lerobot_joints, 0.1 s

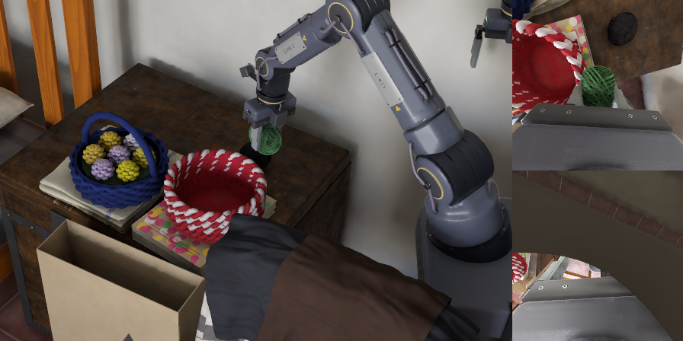R joints -44 42 -7 77 -11 74 43, 441 66 1013, 0 0 -100, 0 -100 0, 110. L joints 38 33 -15 91 -10 39 -3, 364 563 800, 3 5 -100, 64 -77 -2, 43. Torso joints 478. Camera -1143 495 2038, 75 4 -66, 9 -99 4
{"right_j1.pos": -44.4, "right_j2.pos": 41.5, "right_j3.pos": -6.7, "right_j4.pos": 77.4, "right_j5.pos": -11.4, "right_j6.pos": 74.4, "right_j7.pos": 43.2, "right_grip.pos": 100, "left_j1.pos": 37.8, "left_j2.pos": 33.2, "left_j3.pos": -14.5, "left_j4.pos": 90.6, "left_j5.pos": -9.5, "left_j6.pos": 38.7, "left_j7.pos": -2.7, "left_grip.pos": 39, "t1.pos": 478.2}

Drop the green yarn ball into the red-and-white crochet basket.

{"right_j1.pos": -44.4, "right_j2.pos": 41.5, "right_j3.pos": -6.7, "right_j4.pos": 77.4, "right_j5.pos": -11.4, "right_j6.pos": 74.4, "right_j7.pos": 43.2, "right_grip.pos": 100, "left_j1.pos": 43.3, "left_j2.pos": 30.5, "left_j3.pos": -15.7, "left_j4.pos": 89.0, "left_j5.pos": -6.3, "left_j6.pos": 41.5, "left_j7.pos": -3.4, "left_grip.pos": 39, "t1.pos": 478.2}
